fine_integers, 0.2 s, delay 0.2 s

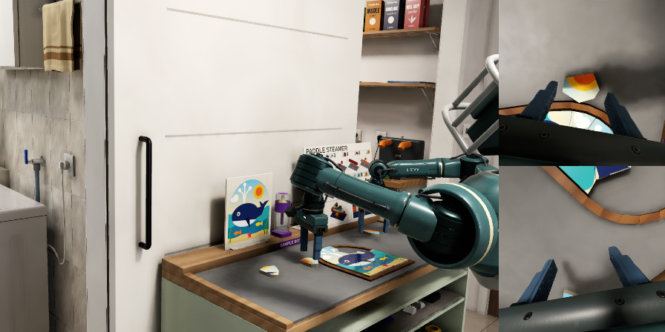R 540 -203 64, 0 0 -100, 53 85 0, 77. L 525 122 49, 0 0 -100, 95 -31 0, 70. Base. Camera -465 1180 520, 76 -63 -15, -63 -78 4
54039,-20280,6424,8682,30159,16,7718,52458,12206,4879,25384,18510,36,6985,0,0,0

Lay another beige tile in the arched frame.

61054,-27966,5968,12909,28489,-108,7718,52447,12150,4905,25408,18475,76,6985,-8,1,-4
